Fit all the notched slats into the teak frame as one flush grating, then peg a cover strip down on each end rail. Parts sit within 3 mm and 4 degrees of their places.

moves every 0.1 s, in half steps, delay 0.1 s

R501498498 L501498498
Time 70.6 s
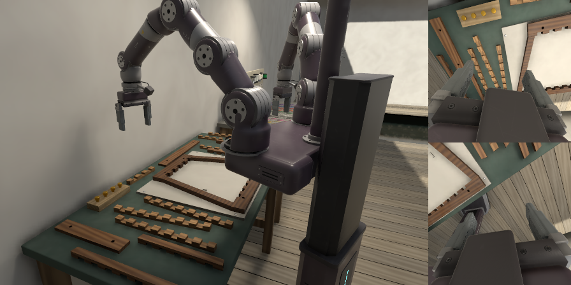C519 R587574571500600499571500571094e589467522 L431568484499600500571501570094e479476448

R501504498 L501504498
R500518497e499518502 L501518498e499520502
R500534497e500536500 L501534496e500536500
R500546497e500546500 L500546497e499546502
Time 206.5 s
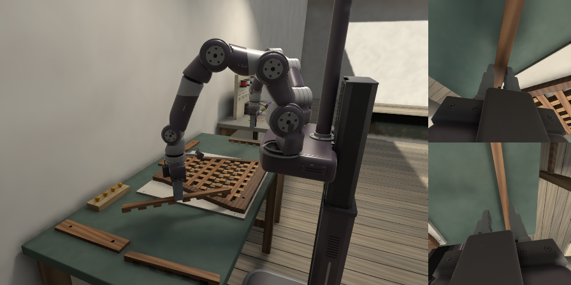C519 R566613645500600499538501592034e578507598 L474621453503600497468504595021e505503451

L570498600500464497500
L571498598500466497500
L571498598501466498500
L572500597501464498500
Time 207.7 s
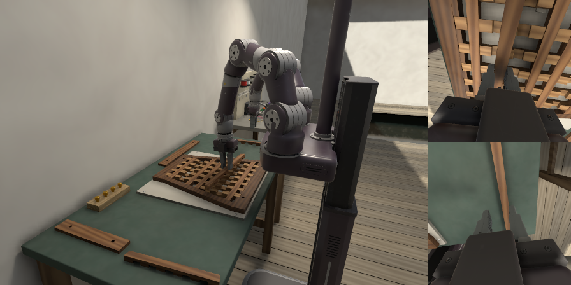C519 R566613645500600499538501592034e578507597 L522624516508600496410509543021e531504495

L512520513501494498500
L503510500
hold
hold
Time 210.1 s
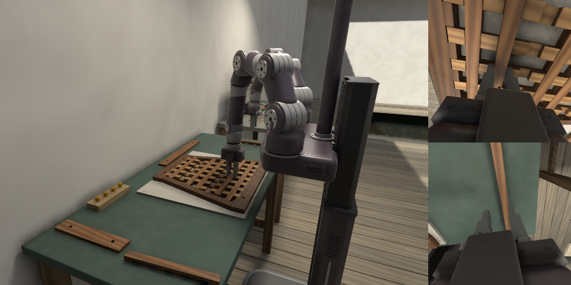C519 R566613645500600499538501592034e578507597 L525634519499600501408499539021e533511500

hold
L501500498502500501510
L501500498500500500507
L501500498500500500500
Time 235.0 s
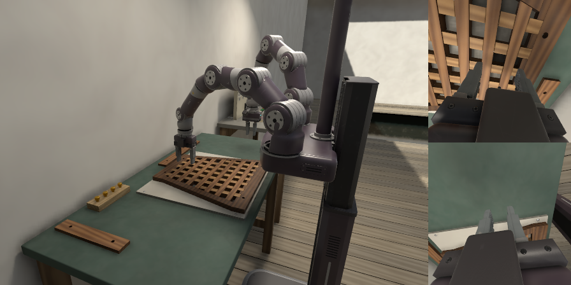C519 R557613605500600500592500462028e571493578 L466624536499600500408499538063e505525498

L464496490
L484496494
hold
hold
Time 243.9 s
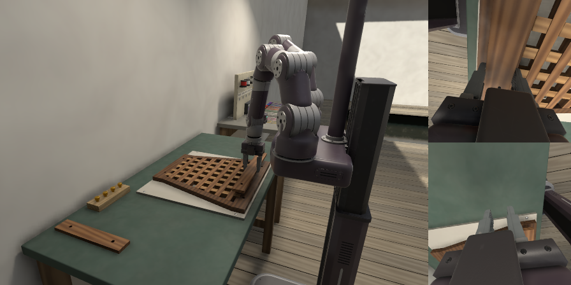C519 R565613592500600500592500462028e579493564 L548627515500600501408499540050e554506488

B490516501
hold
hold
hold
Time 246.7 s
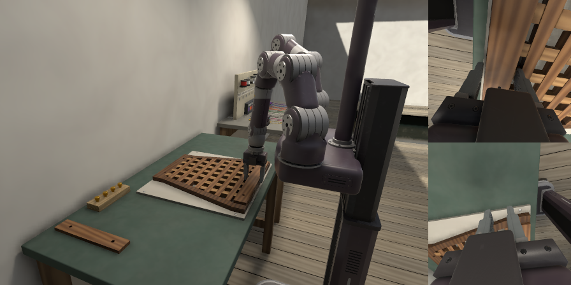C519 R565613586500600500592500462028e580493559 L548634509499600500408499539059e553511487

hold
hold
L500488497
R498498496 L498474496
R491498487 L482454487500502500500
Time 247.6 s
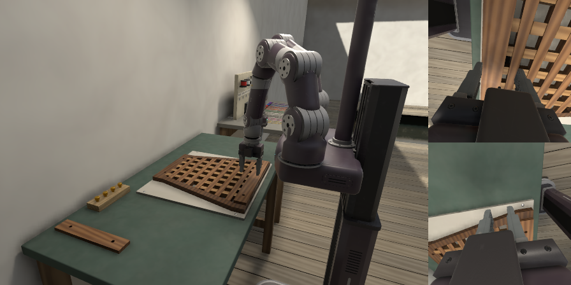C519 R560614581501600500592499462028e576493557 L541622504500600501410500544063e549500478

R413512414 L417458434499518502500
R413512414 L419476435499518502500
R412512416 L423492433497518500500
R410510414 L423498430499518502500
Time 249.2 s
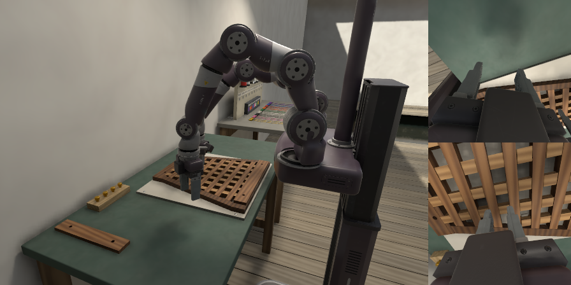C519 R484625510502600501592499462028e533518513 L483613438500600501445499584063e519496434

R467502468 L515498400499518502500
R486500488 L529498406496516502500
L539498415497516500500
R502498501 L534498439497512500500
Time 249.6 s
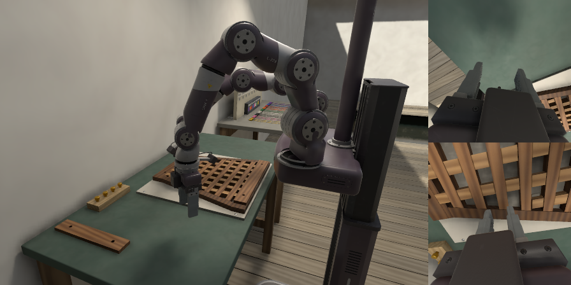C519 R475626502501600500593499462028e529526508 L485613417499600501457499590063e520495422

L524498466497506500500
L513500485
L505500497498502499500
hold
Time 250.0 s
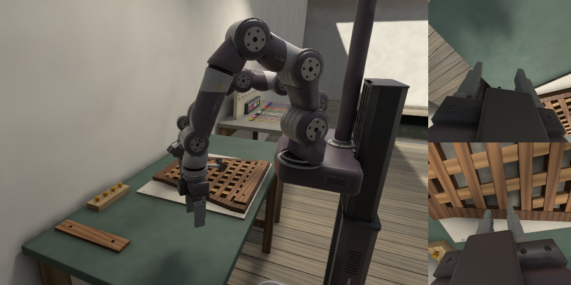C519 R475626502501600500593499462028e529526508 L490613408499600500462500593063e523494417

hold
hold
hold
hold
L505498504
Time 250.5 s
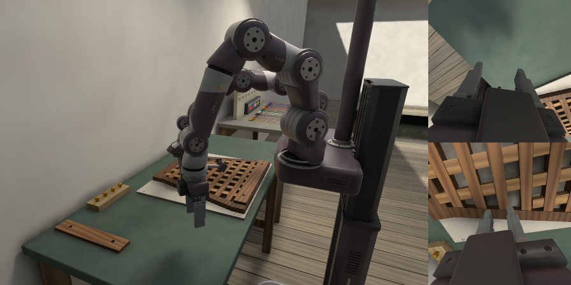C519 R475626502501600500593499462028e529526508 L490613408500600500463500593063e522494417

hold
hold
hold
B502502500
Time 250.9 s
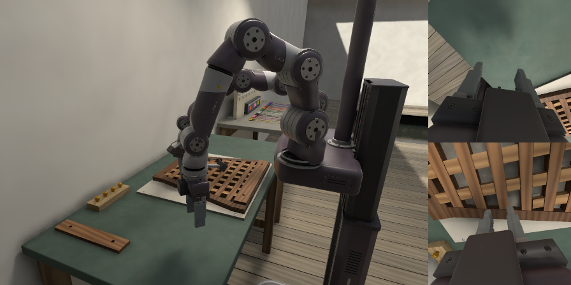C519 R475626502501600500593499462028e529526508 L490613408500600500463500593063e523494417

B509506500
L500498500 B518513500
B528520500
B536526500
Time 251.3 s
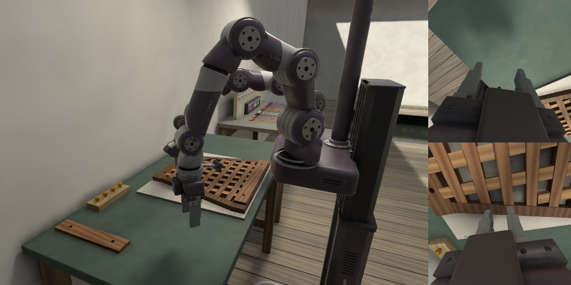C519 R468626500500600500593500462028e521526506 L483612406499600500463500593063e514494415

B544531500
B548535499
B551538499
B553539500
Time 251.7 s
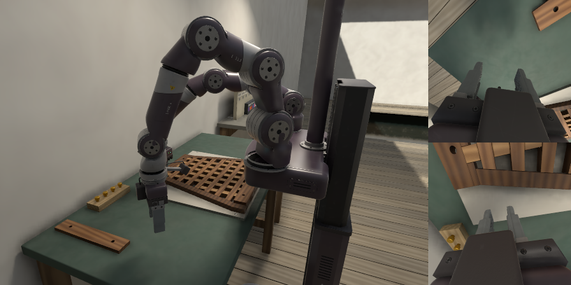C519 R442626495501600500592499462028e497526500 L457613401500600500463500593063e489494409

B553538500
B550536500
B545532499
B539529499
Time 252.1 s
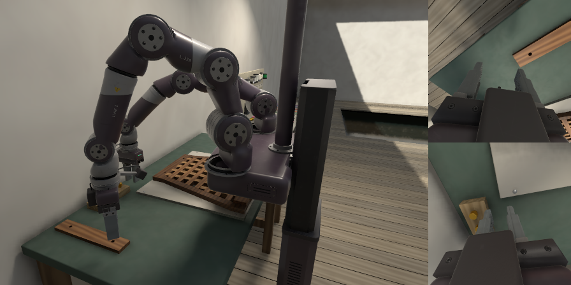C519 R418626489501600500592499462028e476526496 L433613395500600500463500593063e469494404

B532523500
B523517500
B514510500
hold
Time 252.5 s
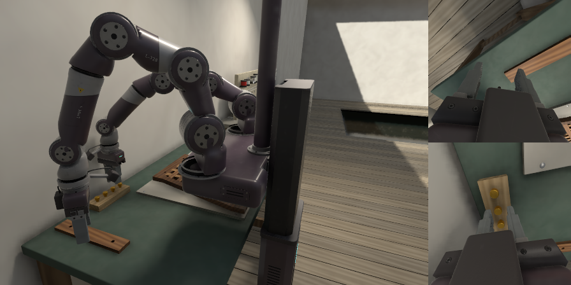C519 R403626485501600500592499462028e459525492 L418613391500600500463500593063e452494400

hold
hold
hold
hold
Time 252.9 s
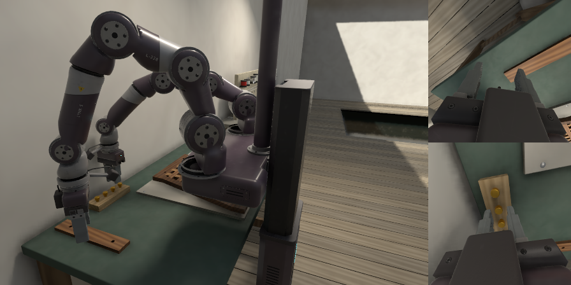C519 R404626486501600500592500462028e458526491 L419612392499600500463500593063e451494400

hold
hold
hold
R503508497
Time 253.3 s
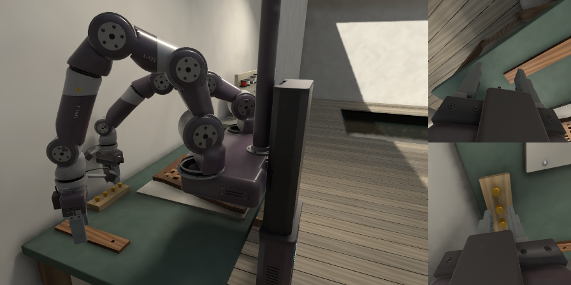C519 R403626485501600500592499462028e458526491 L418613391500600500463500593063e450494400

R497522492
R497530495
R500528497
R503520500
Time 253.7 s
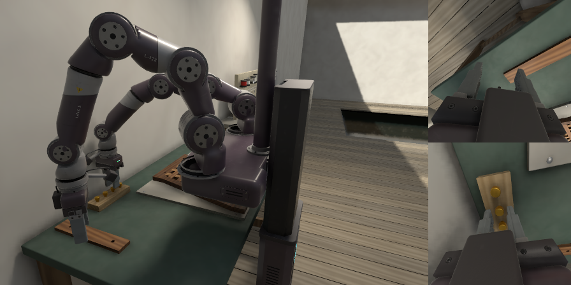C519 R402631484501600500592499462028e456530491 L418613391500600500463500593063e450494400

R502510501
hold
hold
R503498500500498500472
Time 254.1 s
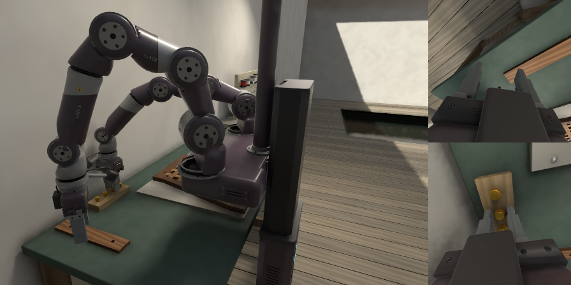C519 R402633484501600500592499462028e456533491 L418613392500600500463500593063e450494400

hold
hold
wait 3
R503488503
R504474501
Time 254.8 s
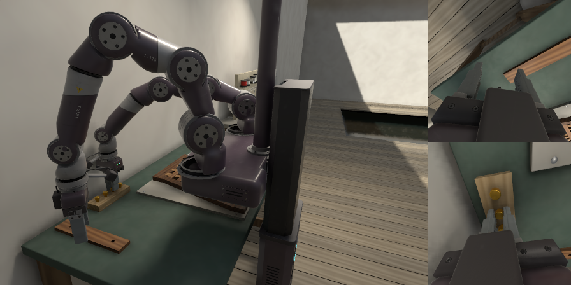C519 R402633484501600500593499463017e456532491 L418613391500600500463500593063e450494400

R506450500
R512432495
R538436483
R569452470
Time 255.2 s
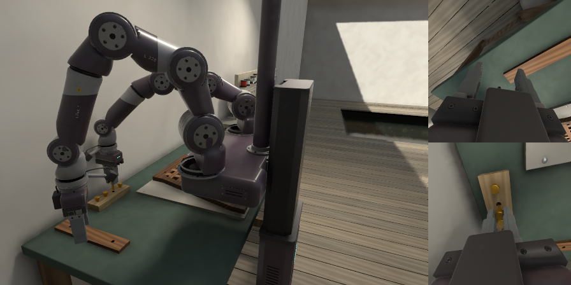C519 R403624484500600500593500463017e458525490 L418613392500600500463500593063e450494400

R590474457
R603490451
R606498451
R607498450
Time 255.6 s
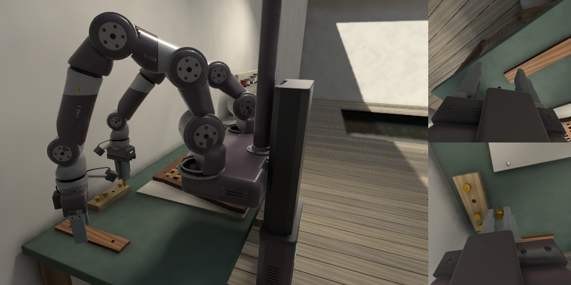C519 R423618474500600501593500463017e470507484 L418613391500600500463500593063e450494400

R607498450498502499500 L502498501
R607500450
R606500451
R597500455
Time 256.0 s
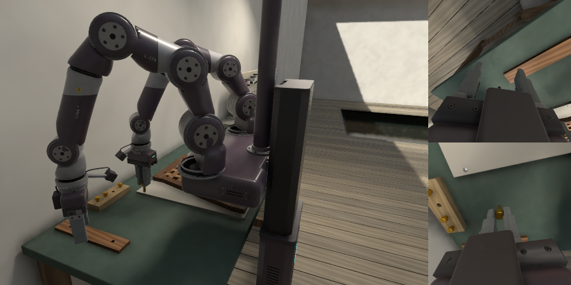C519 R443618464500600500592500462017e478502478 L418613391500600500463500593063e450494400

R570500468
R541500483
R519500493
R507498498
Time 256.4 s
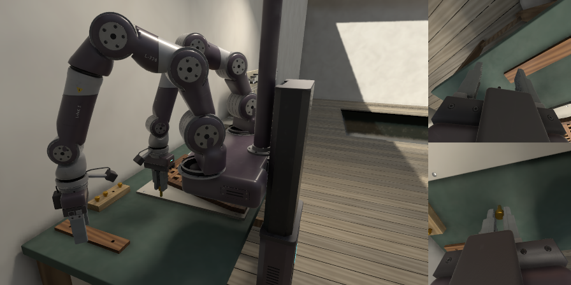C519 R458618457500600500592500462017e485498473 L418613391500600500463500593063e450494400

hold
hold
hold
B495497500
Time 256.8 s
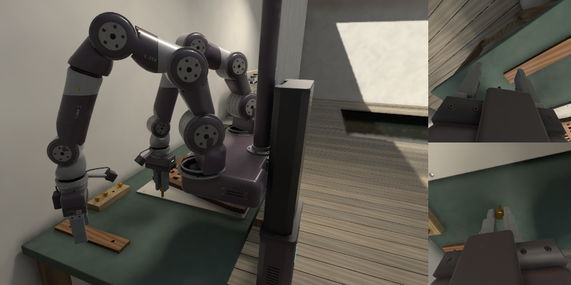C519 R458618457501600500592500462017e485498473 L418613391500600500463500593063e450494400

B486491500
B476484500
B468478501
B460473501
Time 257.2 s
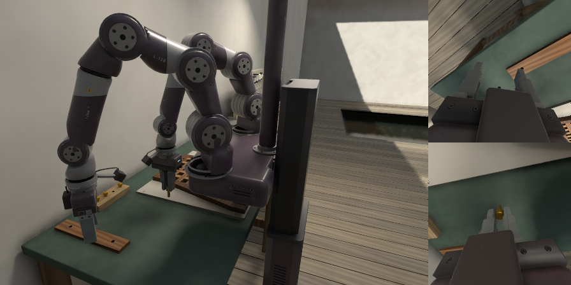C519 R466618458501600500592499462017e492498474 L426613393500600500463500593063e457494401

B454468501
B449466501
B446464501
B445463501
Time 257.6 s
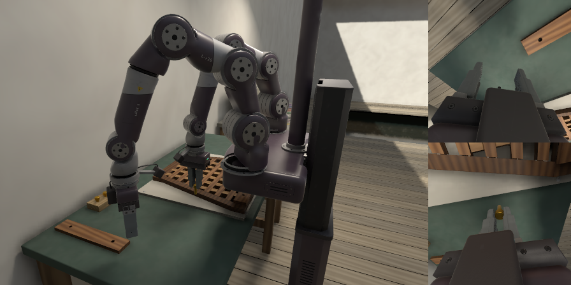C519 R491618463501600500593499462017e515498478 L451613398500600500463500593063e480494406

B447464501
B449465501
B454468501
B460473500
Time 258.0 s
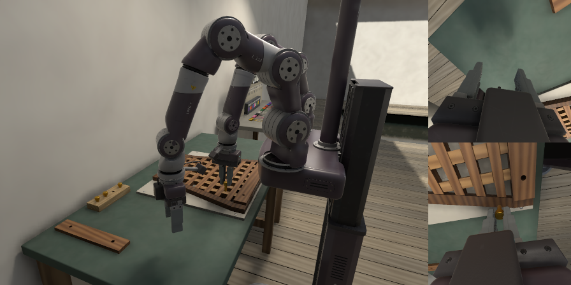C519 R518618469500600500593500462017e542498484 L479612403500600500462500593063e507494411

B467478500
B475483500
B485490501
hold
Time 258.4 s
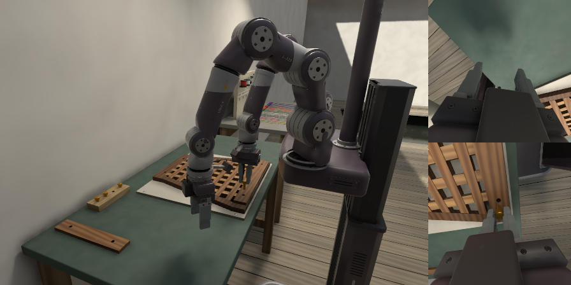C519 R534618472500600500593500462017e559498487 L495612406499600500462500593063e525494415

hold
hold
hold
hold
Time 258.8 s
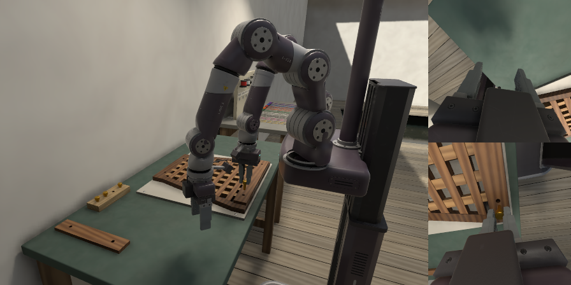C519 R533618471501600500593499463017e561498488 L494613406500600500462500593063e527494415

hold
hold
hold
hold
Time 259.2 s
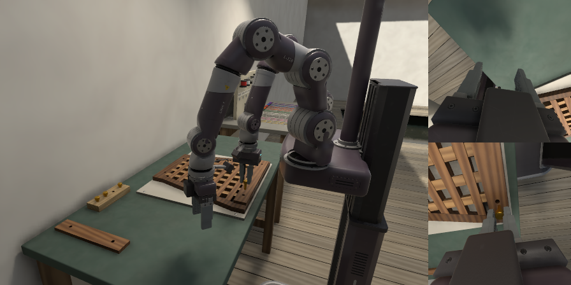C519 R534618472500600500593500463017e561498488 L495613406500600500462500593063e527494415

R500506503
R500514506
R502518507500502500500
R500518506
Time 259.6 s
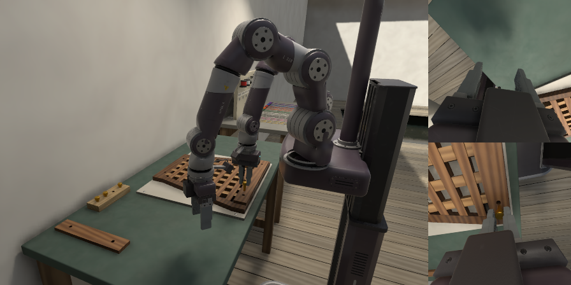C519 R534621472501600500592499462017e559500487 L495613406500600500462500593063e527494415

hold
hold
hold
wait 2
R503506503
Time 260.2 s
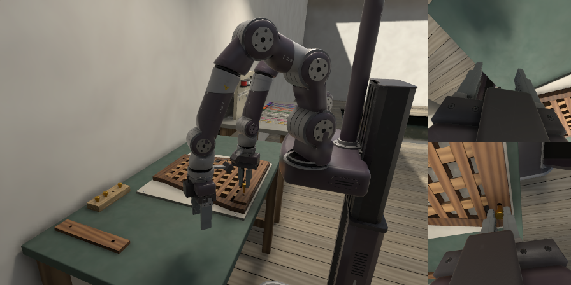C519 R533622473501600500592499462017e559501487 L495613406500600500462500593063e527494415

R503514503
R502514501
R502510501
hold
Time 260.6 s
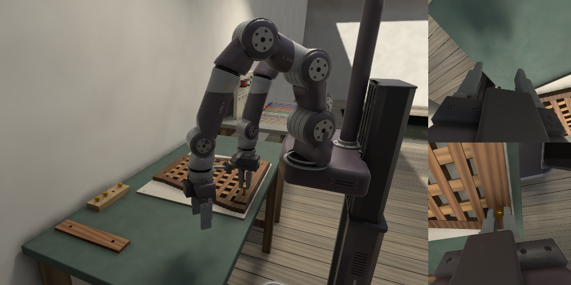C519 R534624473501600500592499462017e557503487 L495613406500600500462500593063e527494415

hold
hold
R502500501
R502496501
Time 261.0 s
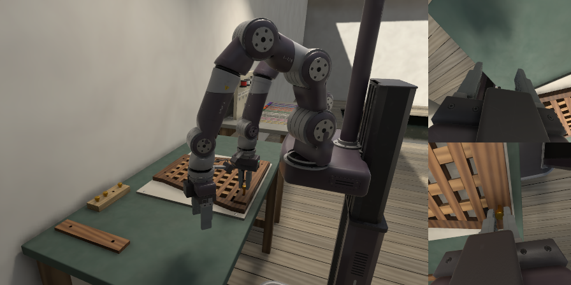C519 R534624473501600500592499462017e557503487 L495613406500600500462500593063e526494415

R503494500
R503494500
hold
hold
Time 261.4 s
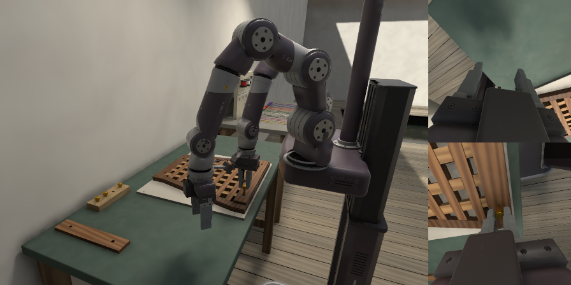C519 R534624473501600500592499462017e558502487 L495613406500600500462500593063e527494415

hold
R501500498
R501502498
hold
R502504501
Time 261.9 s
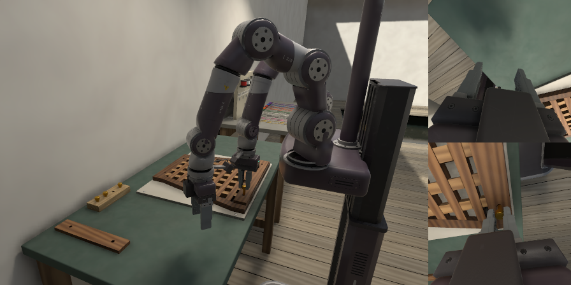C519 R533624472501600500592499462017e558503486 L494613406500600500462500593063e527494415

R502506501
R502504501
hold
hold
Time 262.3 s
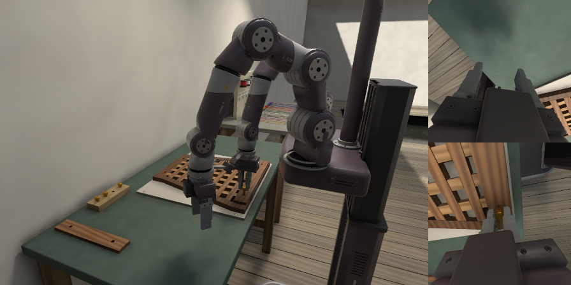C519 R533625472501600500592499462017e557504486 L494613406500600500462500593063e527494415

hold
R503506500
R503514500
R502518501
R502518501
